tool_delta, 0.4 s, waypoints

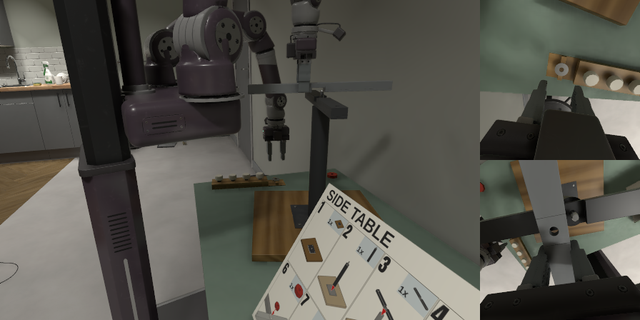R 170 74 832, -1 100 -1, -7 -1 -100, 34. L 131 367 1122, 1 100 0, -100 1 -7, 42. Base. Camera 478, -1 32 95, 100 4 0

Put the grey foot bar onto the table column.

R502504499500501500490 L500500500500500500500
